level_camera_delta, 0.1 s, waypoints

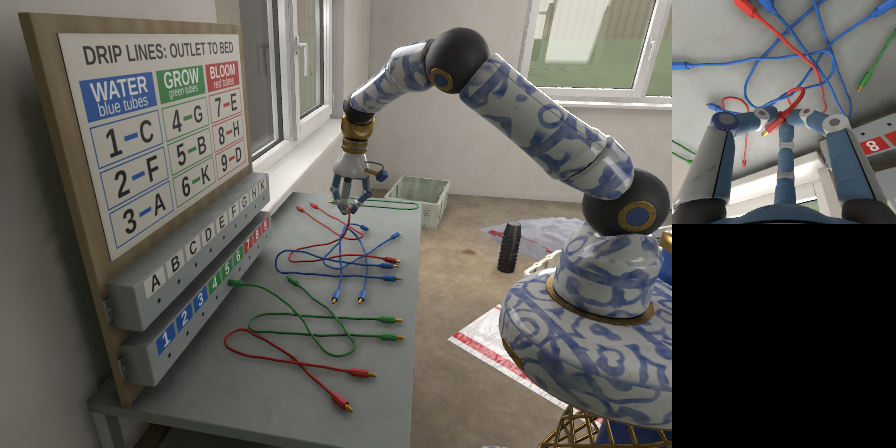R 27 395 991, -11 99 2, -95 -10 -31, 7, tips 0 -17 145, 8 7 143, -4 6 141. Base. Camera 529, 0 40 92, 100 0 0

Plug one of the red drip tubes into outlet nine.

R477501492504468502493t500517491i483488488m513489489 B500501500
